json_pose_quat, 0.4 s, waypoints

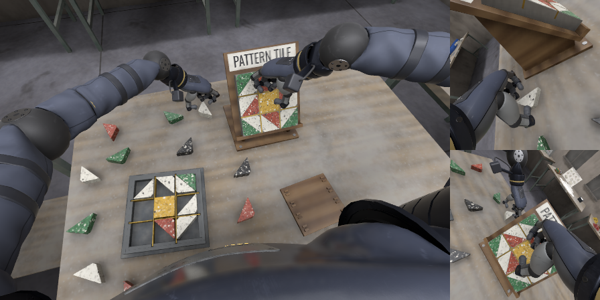R 460 -220 191, 0 0 -100, 87 50 0, 24, tips 16 20 106, 17 74 107, 6 44 74, -10 40 66, -22 39 60. L 604 -58 40, -1 0 -100, -18 98 1, 24, tips 16 -19 106, 17 -74 108, 6 -43 74, -10 -40 66, -21 -39 59. Base. Camera 114 -17 611, 47 -11 -88, -24 -97 0
{"right": {"position": [0.460, -0.220, 0.191], "rotation": [0.001, 0.500, 0.866, 0.002], "gripper": 0.024, "thumb": [0.016, 0.020, 0.106], "index": [0.017, 0.074, 0.107], "middle": [0.006, 0.044, 0.074], "ring": [-0.010, 0.040, 0.066], "little": [-0.022, 0.039, 0.060]}, "left": {"position": [0.604, -0.058, 0.040], "rotation": [0.006, 0.093, -0.996, -0.002], "gripper": 0.024, "thumb": [0.016, -0.019, 0.106], "index": [0.017, -0.074, 0.108], "middle": [0.006, -0.043, 0.074], "ring": [-0.010, -0.040, 0.066], "little": [-0.021, -0.039, 0.059]}, "base": [0.000, 0.000, 0.000]}

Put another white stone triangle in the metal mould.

{"right": {"position": [0.460, -0.220, 0.192], "little": [-0.021, 0.039, 0.060]}, "left": {"position": [0.607, -0.059, 0.031], "rotation": [0.002, 0.123, -0.992, -0.001], "index": [0.016, -0.074, 0.107], "middle": [0.006, -0.043, 0.073]}}
